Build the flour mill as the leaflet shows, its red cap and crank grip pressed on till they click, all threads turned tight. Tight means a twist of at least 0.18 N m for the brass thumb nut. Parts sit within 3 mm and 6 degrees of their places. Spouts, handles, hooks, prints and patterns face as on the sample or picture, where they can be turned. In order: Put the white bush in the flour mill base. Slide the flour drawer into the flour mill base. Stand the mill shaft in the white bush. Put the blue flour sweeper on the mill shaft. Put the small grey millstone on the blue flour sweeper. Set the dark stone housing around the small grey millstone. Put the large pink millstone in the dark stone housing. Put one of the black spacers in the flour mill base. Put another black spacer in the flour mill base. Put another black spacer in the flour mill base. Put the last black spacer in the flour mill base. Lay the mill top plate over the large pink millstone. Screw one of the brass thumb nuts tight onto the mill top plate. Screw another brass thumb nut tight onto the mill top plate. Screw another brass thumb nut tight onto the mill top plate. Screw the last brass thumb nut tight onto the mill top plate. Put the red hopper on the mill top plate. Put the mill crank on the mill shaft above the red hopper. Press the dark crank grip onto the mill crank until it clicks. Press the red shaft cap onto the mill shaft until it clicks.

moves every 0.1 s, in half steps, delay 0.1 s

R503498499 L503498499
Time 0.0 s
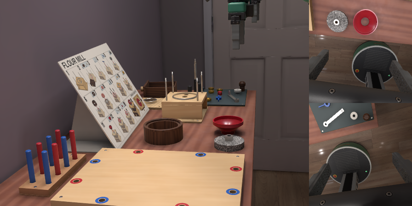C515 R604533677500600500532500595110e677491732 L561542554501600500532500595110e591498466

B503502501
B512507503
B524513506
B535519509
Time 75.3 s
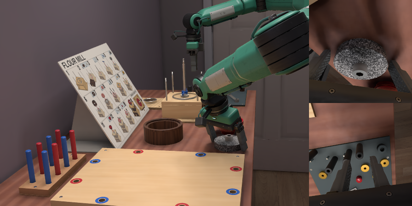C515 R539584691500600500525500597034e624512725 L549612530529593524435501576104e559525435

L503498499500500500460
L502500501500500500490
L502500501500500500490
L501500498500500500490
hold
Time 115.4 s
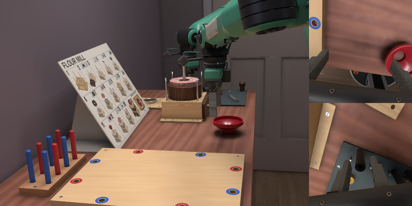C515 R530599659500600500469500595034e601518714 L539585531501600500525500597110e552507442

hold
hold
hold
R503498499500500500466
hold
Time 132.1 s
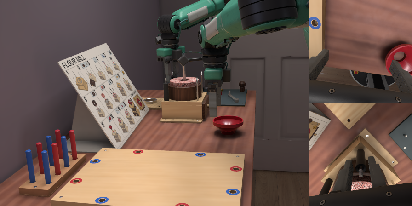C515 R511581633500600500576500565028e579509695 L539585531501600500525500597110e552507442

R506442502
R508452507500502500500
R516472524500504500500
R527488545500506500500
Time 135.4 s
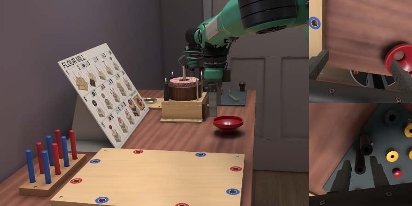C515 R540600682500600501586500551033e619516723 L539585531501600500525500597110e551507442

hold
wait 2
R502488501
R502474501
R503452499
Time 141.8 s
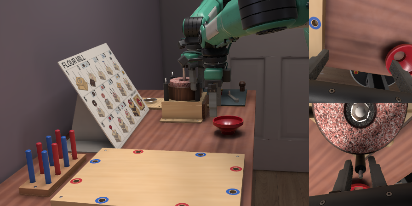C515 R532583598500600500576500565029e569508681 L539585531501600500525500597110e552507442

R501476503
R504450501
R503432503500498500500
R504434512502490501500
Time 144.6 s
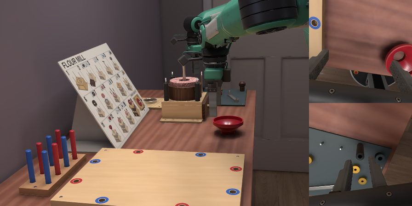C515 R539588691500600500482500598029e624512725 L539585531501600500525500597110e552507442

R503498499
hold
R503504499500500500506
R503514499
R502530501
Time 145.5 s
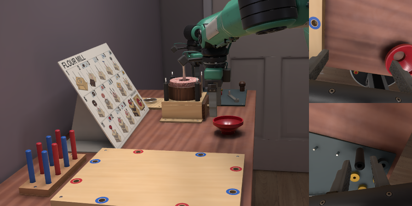C515 R540598691500600500482500598035e622515725 L539585531501600500525500597110e552507442

hold
R501500498
hold
hold
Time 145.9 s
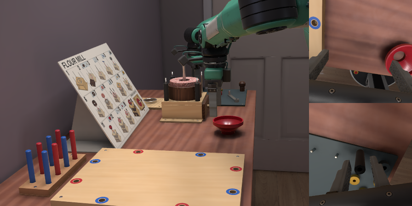C515 R539600690500600500482500598035e622516724 L540585531501600500525500597110e552507442

hold
R503498499500500500466
hold
hold
R502498501
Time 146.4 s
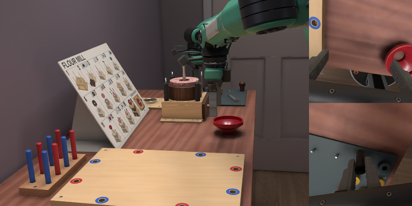C515 R540600690500600500482500598016e622517724 L539585531501600500525500597110e552507442

hold
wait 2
R503488499
R501474498
R501454498
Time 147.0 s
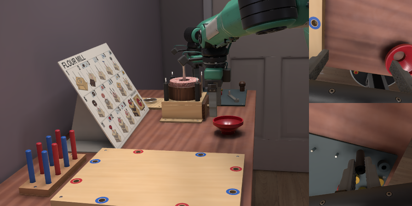C515 R540598691500600500482500598016e622516724 L539585531501600500525500597110e552507442

R502436494
R501422477500498500500e500470500
R502418456500496500500e491468496
R502426436500496500500e480472492
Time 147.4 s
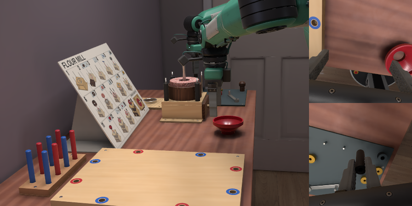C515 R539585688500600500481500598016e623512725 L540585531501600500525500597110e551507442

R501434421500496500500e468478488
R500440412500494500500e456476481
R501448410500494500500e451474476
R503454406
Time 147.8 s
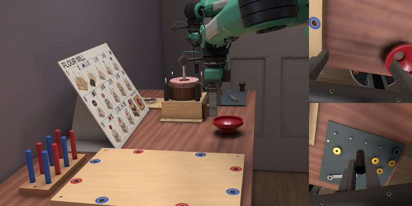C515 R539572671500600500477499597016e618506723 L539585531501600500525500597110e551506442

R501454404500496500500
R501460404500494500500
R502464402498494499500
R502468402498494499500e439478459
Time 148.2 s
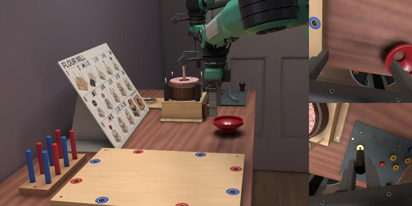C515 R539563651500600501474499597016e607502717 L539585531501600500525500597110e552507442

R503470405500494500500e439476454
R503478415500494500500e446482457
R501484427
R500494451498496499500
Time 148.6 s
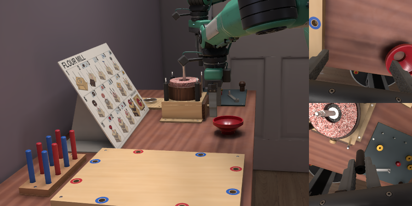C515 R539557631500600501470499595016e595497708 L539585531501600500525500597110e551507442

R503500471
R504502489
hold
hold
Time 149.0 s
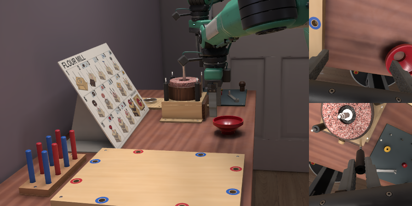C515 R539557626500600500469500595016e590496704 L539585531501600500525500597110e552507442

R502508501
R502516501
R502520501
R502520501501500503500
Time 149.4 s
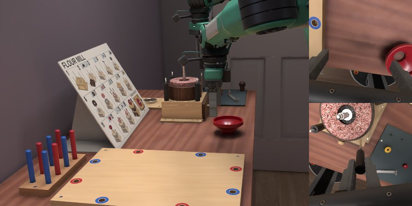C515 R539560626500600500469500595016e590498704 L539585531501600500525500597110e552507442

R502516501
R502512501
hold
hold
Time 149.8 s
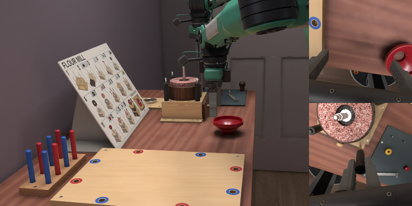C515 R539563626499600501469499595016e589499704 L539585531501600500525500597110e552507442

hold
R504510501
R504524501
R502546501
R503562499e491530496
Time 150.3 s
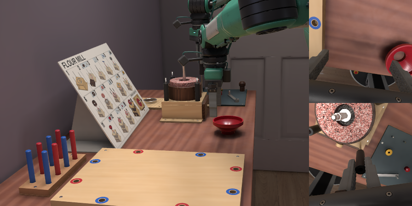C515 R539566626499600501469499595016e589501704 L539585531501600500525500597110e552507442

R503570499e490530494
R504566501
R504546501
R504526501
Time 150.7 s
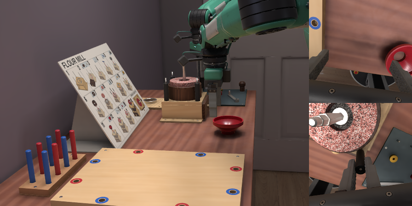C515 R539580626499600501468499595016e588507703 L539585531501600500525500597110e552507442

R504510501
hold
R504500500
hold
R504500500500500500512
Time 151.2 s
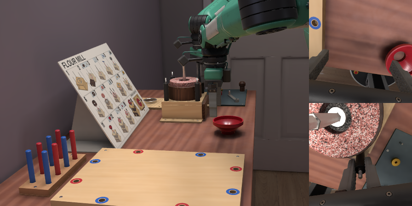C515 R539583626499600501469499595016e587509703 L539585531501600500525500597110e552507442

hold
hold
hold
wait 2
R502486501
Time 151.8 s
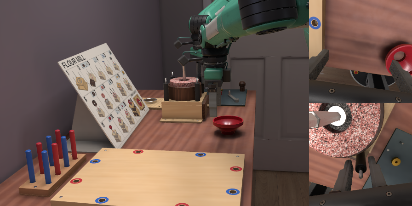C515 R539584626499600501469499595028e587509703 L539585531501600500525500597110e552507442

R502472501
R502452501
R500436500
R497436503500504500500
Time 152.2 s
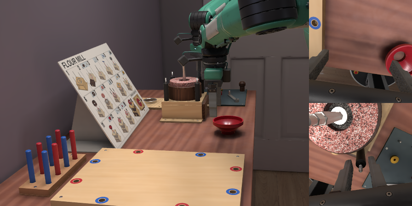C515 R539578626499600501469499595028e588507703 L539585531501600500525500597110e552507442

R489446511500510500500
R466470527498520499500e504486501
R442490544498528499500e499492497
R427510555500532500500e493508495
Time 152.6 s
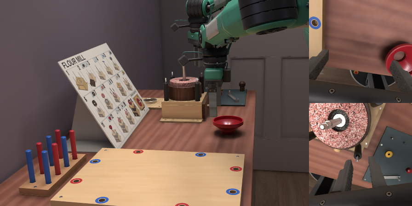C515 R536568628499600500476500597028e589502704 L540585531501600500525500597110e552507442

R421522559502530501500e487518490
R420534561502528501500e482524486
R423542558500528500500e479526483
R427552555499526502500
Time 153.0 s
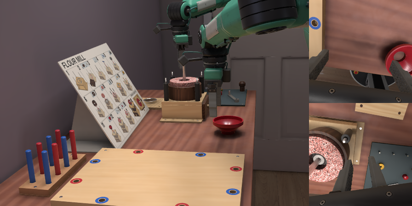C515 R519572640500600501498499600028e587504703 L539585531501600500525500597110e552507442

R427556553501526503500
R431566550501524503500
R437568546501522503500
R449568538501518503500
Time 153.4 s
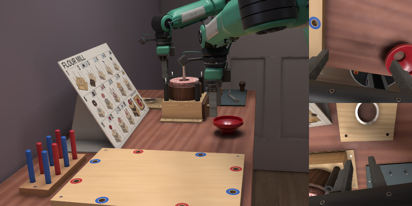C515 R503584652500600500517500599028e582511698 L539585531501600500525500597110e552507442

R460562530499516502500
R475546520500510500500
R487526510502506501500
R496510505
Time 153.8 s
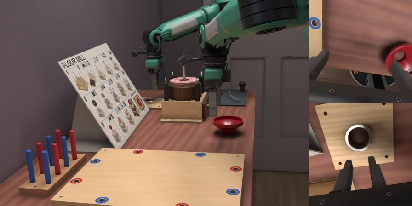C515 R494597658501600500528500596028e578519693 L539585531501600500525500597110e552507442

hold
R502500501499500502500
hold
hold
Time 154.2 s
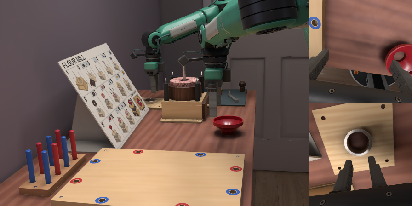C515 R493598659500600500530500596028e578520693 L539585531501600500525500597110e552507442

R497502501500500500540
R493508502500500500540
R490516505500500500540
R487518506
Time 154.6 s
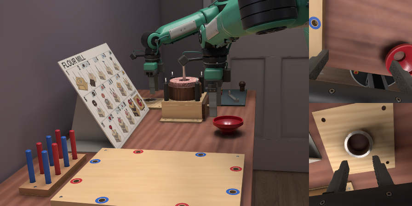C515 R492599659500600500530500596053e577521692 L539585531501600500525500597110e552507442

R484518507
R484518507
R488524504
R490526503
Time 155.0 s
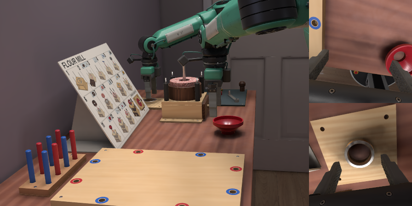C515 R489604661500600500530500596072e575524688 L539585531501600500525500597110e552507442

R497524503
R502518501
R502510501
hold
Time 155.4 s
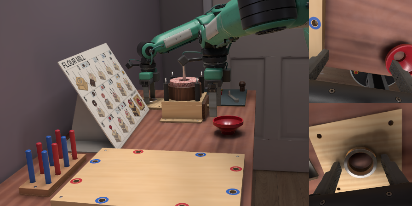C515 R487609661500600500530500596072e574527686 L539585531501600500525500597110e552507442

hold
hold
R504496501500500500460
R504498501500500500460
R502498501500500500460
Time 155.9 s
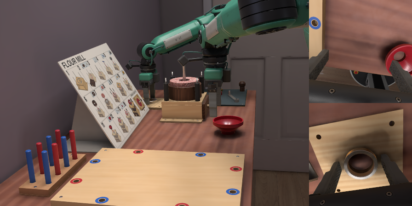C515 R487610661500600500530500596072e573527686 L539585531501600500525500597110e552507442

R502498501500500500490
R502498501500500500490
R502498501500500500490
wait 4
R503488499
R503474499
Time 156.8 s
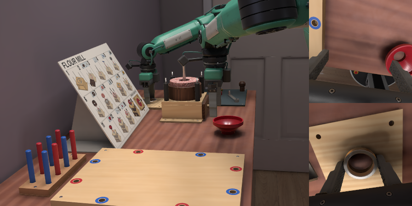C515 R487610661500600500530500596057e573527686 L539585531501600500525500597110e552507442

R502446501
R504424501
R503404499
R503392499
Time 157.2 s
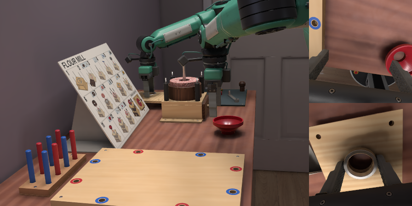C515 R487600661500600500530500596057e574522688 L539585531501600500525500597110e552507442

R502388501e500442504 Le497500501
R502388501
R503390499
R506394496
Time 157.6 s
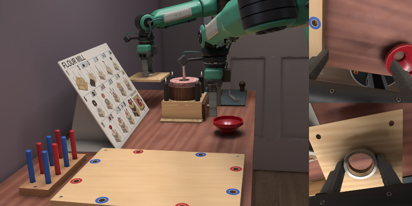C515 R487578661500600500530500596057e576510690 L539585531501600500525500597110e552507442

R516404482
R530416462500498500500
R546432443
R559448427500498500500
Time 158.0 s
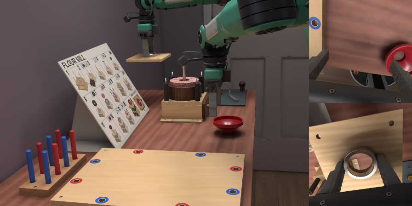C515 R490558657500600500529500596057e577501691 L539585531501600500525500597110e552507442

R565462418e511474504
R565472416498498499500e505474498
R568482415498496499500e501484496
R569488413
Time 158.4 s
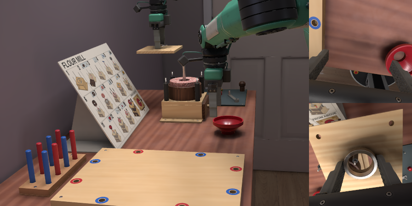C515 R502549641499600501528500596057e580494693 L540585531501600500525500597110e552507442

R568494415500498500500
R565498418
R553504431501498498500
R542512448
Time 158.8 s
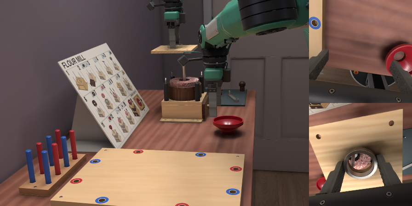C515 R516548623499600501526500596057e580492691 L539585531501600500525500597110e552507442

R524528471498498499500
R510546491
R504562501e495528502
R504566501e494528500
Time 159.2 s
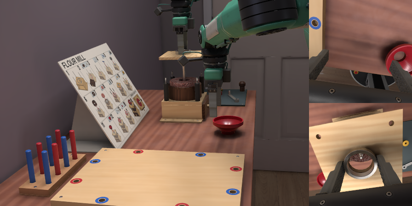C515 R521554615500600500525500597057e577495690 L539585531501600500525500597110e552507442

R504552501
R504532501
R502512501
hold
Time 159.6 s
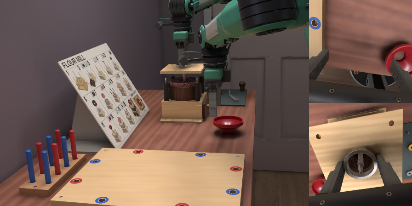C515 R522566615500600500525500597057e577499690 L539585531501600500525500597110e552507442

hold
hold
R502504501
R504512501
R504516501
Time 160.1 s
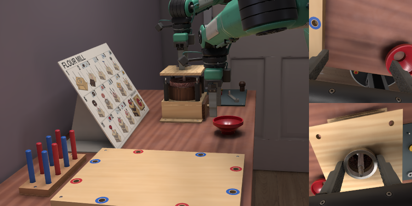C515 R521567615500600500525500597057e576500690 L539585531501600500525500597110e552507442

R502514501
R502510501
R502508501
hold
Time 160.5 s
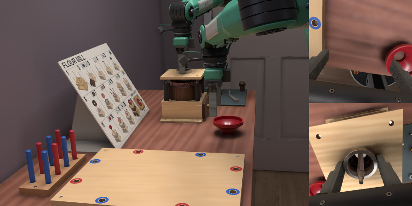C515 R522571615500600500525500597057e576502690 L539585531501600500525500597110e552507442

hold
hold
R504504501
R504514501
R504516501
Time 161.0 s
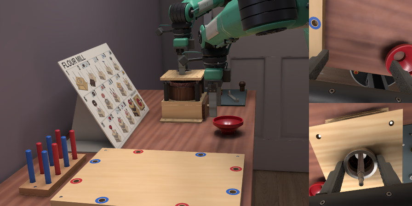C515 R521572615500600500525500597057e576503690 L539585531501600500525500597110e552507442

R502512501
R502506501
hold
hold
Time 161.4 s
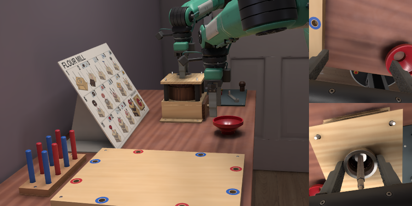C515 R522575615500600500525500597057e576504690 L539585531501600500525500597110e552507442

hold
R502500501500500500510
R502500501500500500509
hold
hold
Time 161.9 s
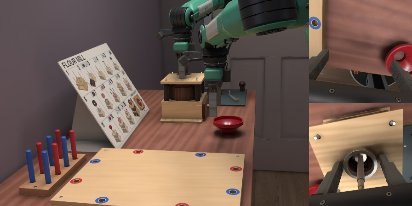C515 R522575615500600500525500597066e576504690 L539585531501600500525500597110e552507442

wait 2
R504486501
R503472503
R503448503499498502500
R506428507500494500500
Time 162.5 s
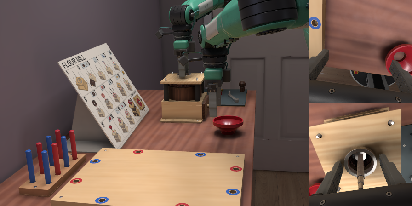C515 R522572615500600500525500597066e576503690 L539585531501600500525500597110e552507442

R513418516500484500500
R522422530500476500500e527462524
R535450546500470500500e538476539
R543482560500466500500e547496551
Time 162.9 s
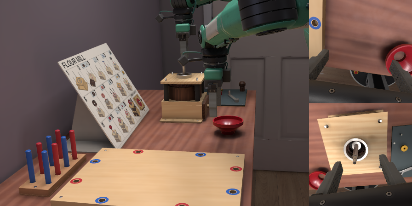C515 R524557619499600500515500599066e580496693 L539585531501600500525500597110e552507442

R550520569500462500500
R551544572500462500500
R550560569501464498500
R547570566500464500500
